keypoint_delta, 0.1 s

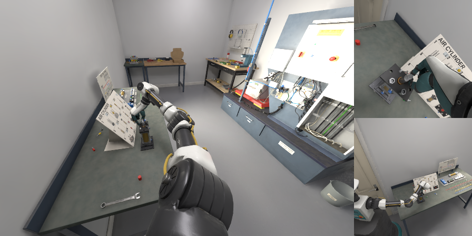R -236 473 609, -1 100 0, -88 -1 -47, 1, tips 11 34 124, 19 55 126, 6 45 70, -10 42 62, -21 40 57. Base. Head -74 35. Camera 1510, 1 58 82, 100 -1 0

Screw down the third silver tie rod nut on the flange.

R500500500497500498505500502t507512496i499488496m500500500r500500500l500500499 B500500500 E500500
